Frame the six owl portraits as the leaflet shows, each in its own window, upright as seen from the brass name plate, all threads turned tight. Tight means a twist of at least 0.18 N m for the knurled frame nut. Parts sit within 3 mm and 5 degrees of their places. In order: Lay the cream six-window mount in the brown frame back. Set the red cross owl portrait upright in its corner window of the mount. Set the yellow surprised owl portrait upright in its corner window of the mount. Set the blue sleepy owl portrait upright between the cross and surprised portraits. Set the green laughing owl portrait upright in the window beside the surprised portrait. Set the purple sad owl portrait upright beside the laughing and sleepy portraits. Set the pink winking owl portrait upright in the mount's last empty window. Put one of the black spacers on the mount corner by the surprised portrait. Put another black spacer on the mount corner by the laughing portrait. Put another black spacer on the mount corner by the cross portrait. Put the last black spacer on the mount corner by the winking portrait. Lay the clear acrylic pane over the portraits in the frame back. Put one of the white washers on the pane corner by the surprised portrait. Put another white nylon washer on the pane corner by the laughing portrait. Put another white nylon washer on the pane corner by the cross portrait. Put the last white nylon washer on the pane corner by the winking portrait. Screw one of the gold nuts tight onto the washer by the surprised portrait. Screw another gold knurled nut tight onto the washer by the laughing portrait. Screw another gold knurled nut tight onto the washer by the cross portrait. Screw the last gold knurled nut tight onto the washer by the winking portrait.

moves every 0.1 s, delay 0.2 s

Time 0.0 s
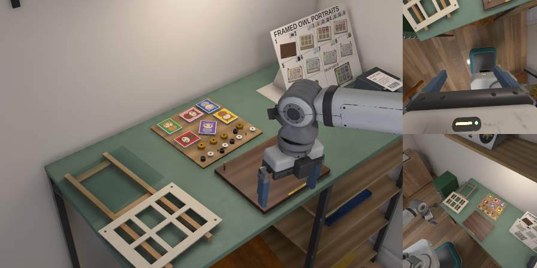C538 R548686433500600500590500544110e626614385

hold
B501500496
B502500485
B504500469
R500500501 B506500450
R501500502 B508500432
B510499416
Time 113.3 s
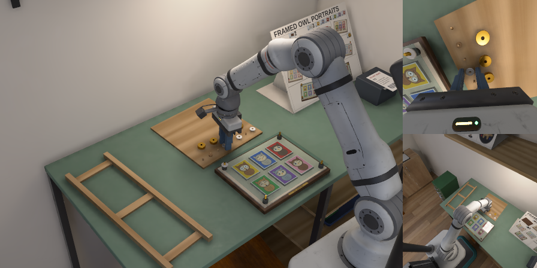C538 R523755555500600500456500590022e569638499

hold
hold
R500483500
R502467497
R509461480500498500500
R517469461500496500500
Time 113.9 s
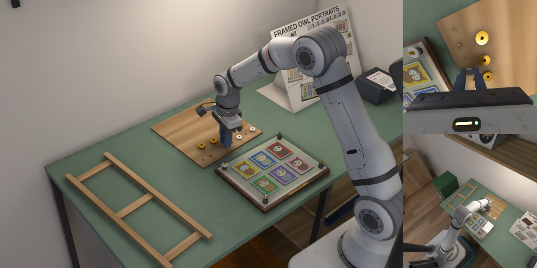C538 R523749555500600500456500590019e571635497

R522482447500495500500
R525493440499494499500
R526500437499494499500
R527500436499494500500
R527500436500494500500
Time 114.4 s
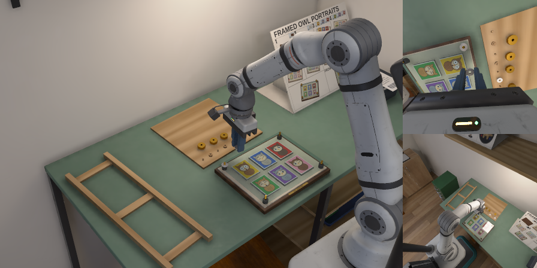C538 R533740532500600501449500586019e581624482

R527500438500494500500
R525500441499494500500
R523501447499495500500
R516506462499497500500
R509511479499498499500
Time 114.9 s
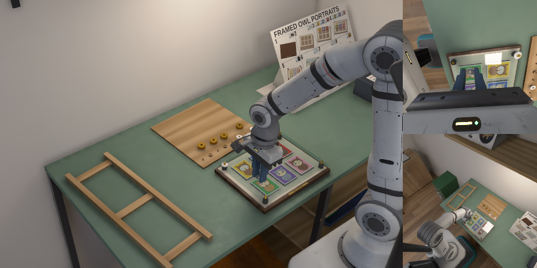C538 R547741497499600501439499580019e598615459

R502509492
R500504498
hold
hold
hold
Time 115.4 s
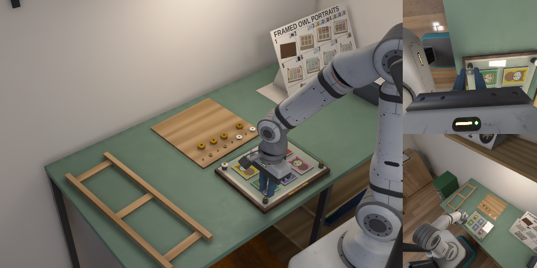C538 R549744491500600500438500578019e599615457

hold
R500505500
R500509500
R499509500
R500506500
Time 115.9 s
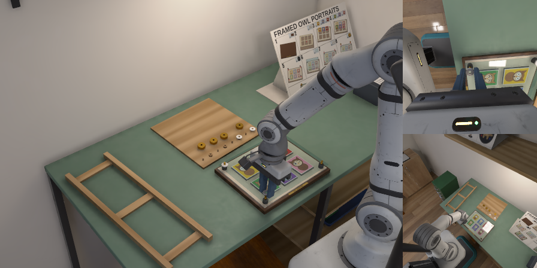C538 R549745492500600500438500579019e598615458

R500503500
R500502500
R500502500
R500503500
hold
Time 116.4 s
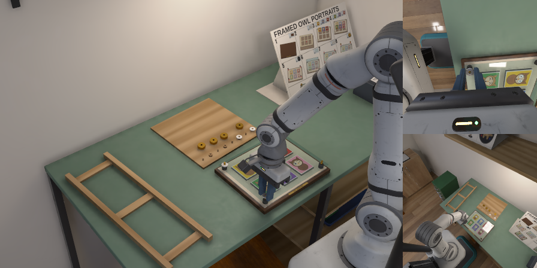C538 R549748492500600500438500579019e595616460

hold
hold
R500502500
R500503500500500500510
R500503500500500500507
hold
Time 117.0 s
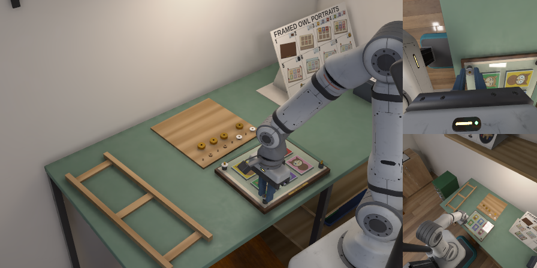C538 R549749492500600500438500579019e594616461

hold
R500497501
R500484504
R500471510500502500500
R499476532500505500500
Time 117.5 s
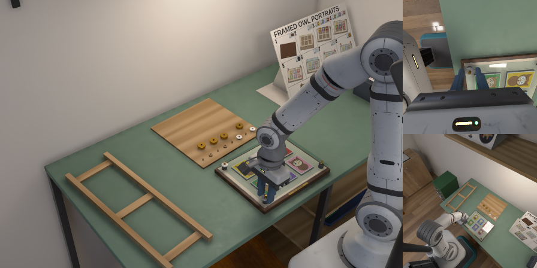C538 R549749492500600500438500578026e596615460

R498489554500509500500
R497499568500511500500
R497500570500511500500
R498500569501511500500
R498501570501511500500
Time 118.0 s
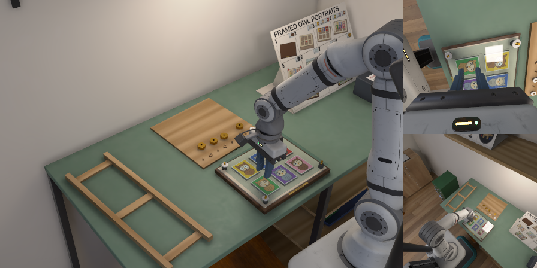C538 R548741515500600500449500586026e593617469

R498501570501511500500
R498500570500511500500
R497500570501511500500
R497502569501511500500
R498504564501510499500
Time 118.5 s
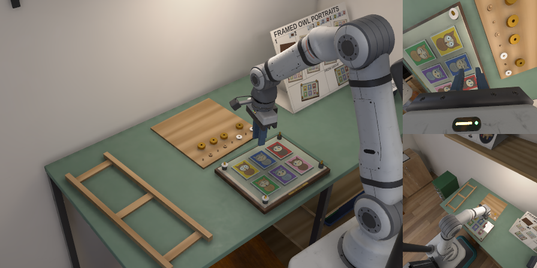C538 R548740550500600499467501594026e586626491

R498507556501508500500
R498514535501505500500
R499520514
R500515502
R500506500
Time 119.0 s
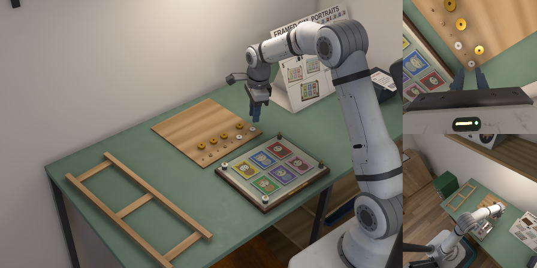C538 R547745577500600500480500598026e582637507

hold
R500500499500501500500
hold
hold
R500509500
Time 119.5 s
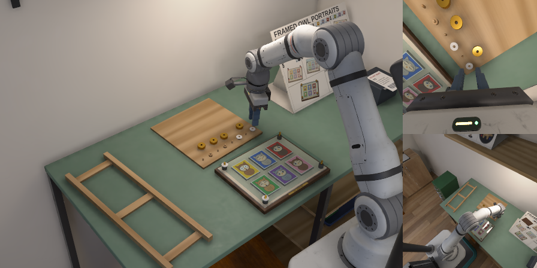C538 R547747577500600500481500598026e582638507

R500517499
R500520499
R500515499
R500509499
R500504500
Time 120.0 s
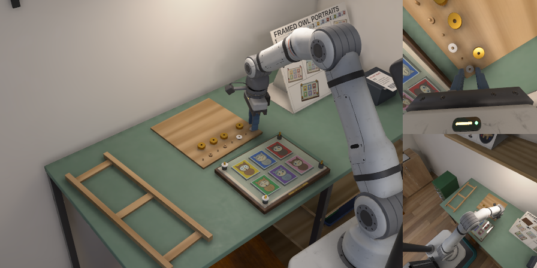C538 R547753577500600500481500598026e581640509

hold
hold
R500499500500500500483
hold
hold
R500500500
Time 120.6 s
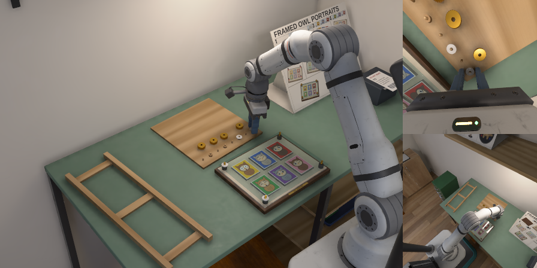C538 R547755576500600500481500598026e580641510

hold
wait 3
R500483500
R503468498500498500500
R517462489500489500500
R533469478500478500500
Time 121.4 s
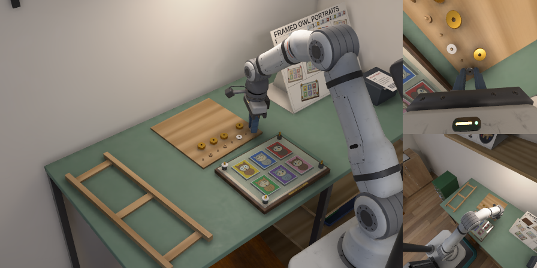C538 R547751577500600500480500598018e582638507

R544481472500472500500
R545494471500471500500
R533506479499479500500
R518512489499488499500
R507510496500495499500
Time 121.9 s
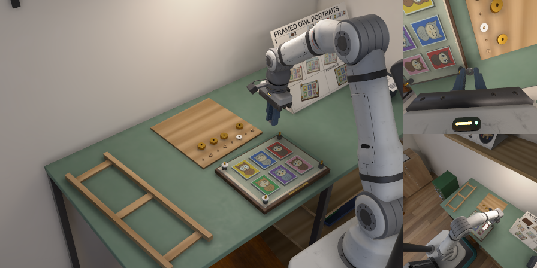C538 R565741564499600501443499582018e593627495

hold
hold
hold
R500505500
R500510500
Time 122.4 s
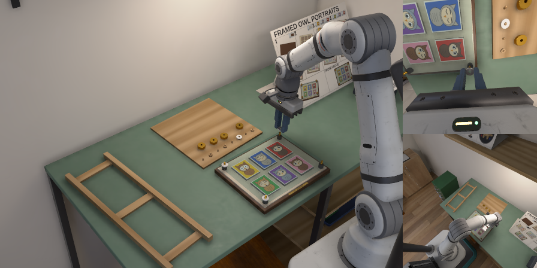C538 R568744563500600500438500578018e593627495

R501509500
R500505501
R500502500
R499502499
R500503499
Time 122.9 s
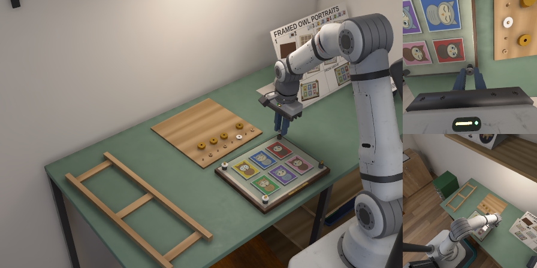C538 R568747563500600500438500578018e593628497

R500503500
hold
hold
hold
R500502500
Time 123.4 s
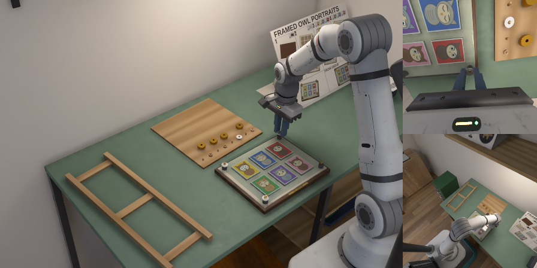C538 R568748563500600500438500578018e592628498

R500503500500500500510
R500503500500500500508
hold
hold
hold
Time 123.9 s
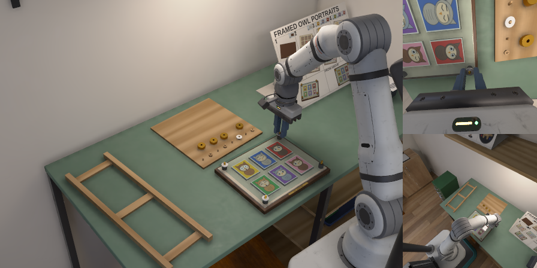C538 R568749563500600500438500578018e592629498

hold
hold
hold
R500497500
R499486500
R494475500500499500500
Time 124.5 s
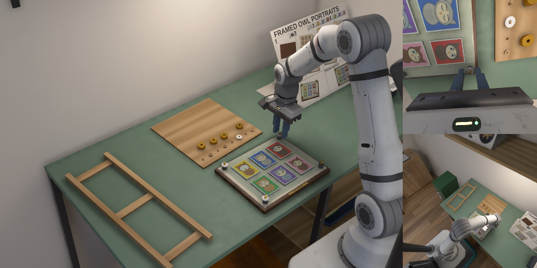C538 R568749563500600500438500578026e592628498

R476476501500495500500
R457486503500491500500
R444496505499489500500
R443500505500489500500
R449504503500490500500
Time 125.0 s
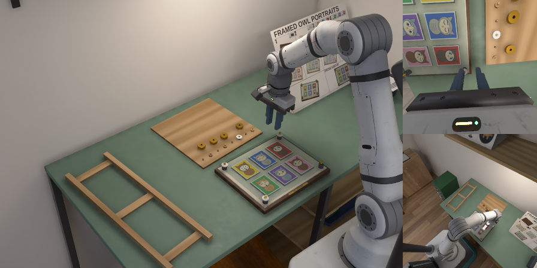C538 R555741564500600500431500573026e587629496

R459509502500492500500
R476515502500495501500
R491518501
R500512500
hold
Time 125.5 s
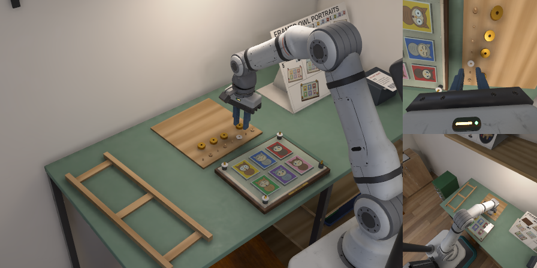C538 R535745566500600500422500562026e577636501

R500500500500500500500
hold
R500501500
R501509500
R501517500
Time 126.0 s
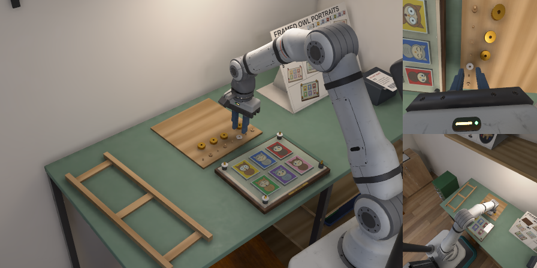C538 R535748566500600500422500562026e577636502

R500519500
R500515499
R500509499
hold
hold
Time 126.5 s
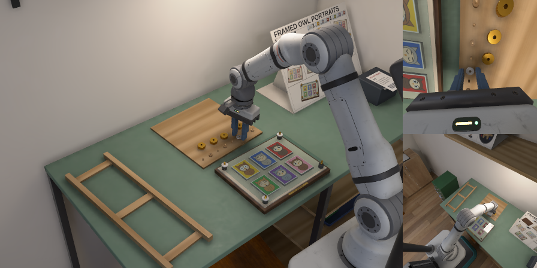C538 R535755566500600500422500562026e575639505

R500500500500500500482
hold
hold
hold
hold
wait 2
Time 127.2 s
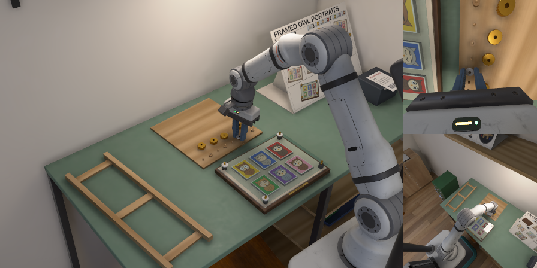C538 R535755566500600500422500562019e575639505

hold
R500485500
R502471499
R514463492500501500500
R528466483500503500500
R541478476500505500500
R548491471500505500500
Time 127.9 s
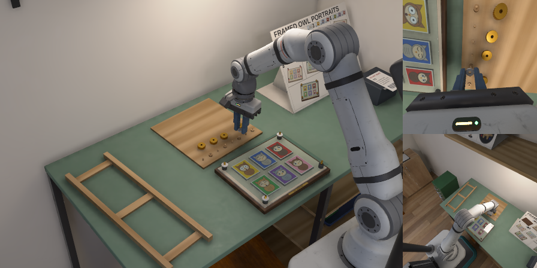C538 R538744564500600500422500563019e581631497

R552500469500505499500
R552500468500506499500
R553500468499506500500
R553500468499506500500
R553500469500505499500
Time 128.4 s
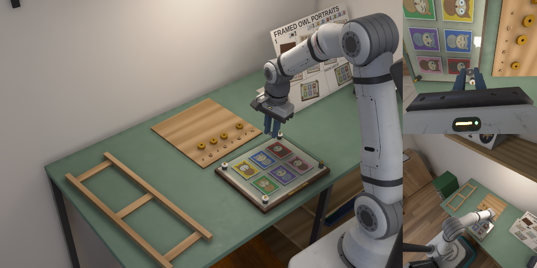C538 R563741548500600501429499571019e596621483

R551499469500505499500
R548499471500505499500
R542501475499504499500
R528507483499503499500
R515512492
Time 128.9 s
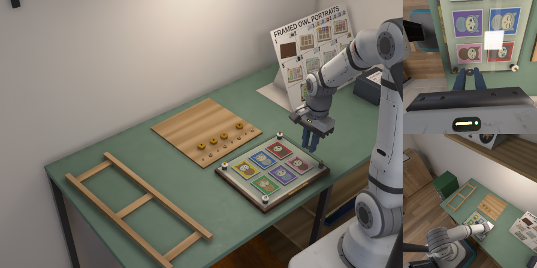C538 R589741531500600501436499577019e607615467

R505509498
R501503500
hold
hold
R500505501
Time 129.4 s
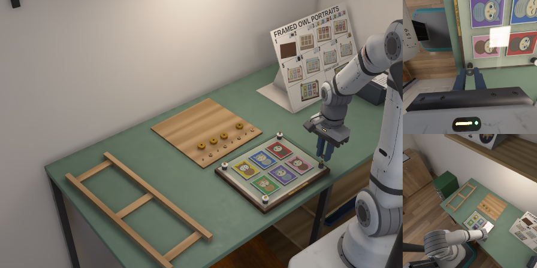C538 R595744528500600500438500578019e607616468

R499509500
R500509500
R500506500
R500503500
R499502499
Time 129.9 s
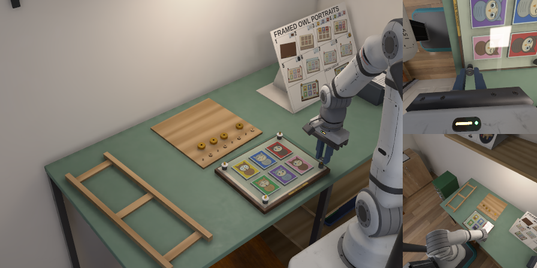C538 R595747528500600500438500578019e607616471

R499502500
R500503500
hold
hold
hold
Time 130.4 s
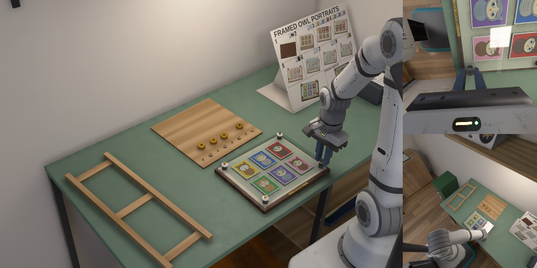C538 R595748528500600500438500578019e606617472

R500501500
R500503500500500500510
R500503500500500500507
hold
hold
R500497500501500500506
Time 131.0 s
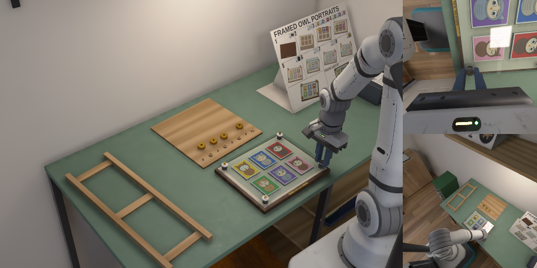C538 R595749528500600500438500578027e606617473

R497484501500499500500
R491472502500496500500
R471476508500488500500
R450489513500479500500
R437498517500474500500
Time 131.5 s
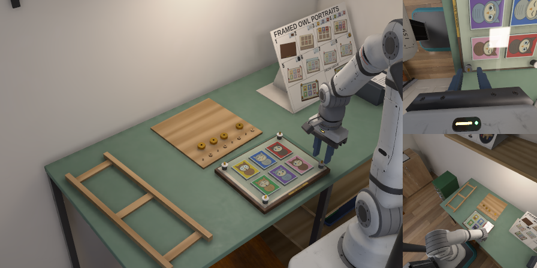C538 R592742529500600500434500576032e606615467

R435500517500472501500
R436500516500472501500
R435501517500472501500
R435501517500472500500
R435501517500473500500
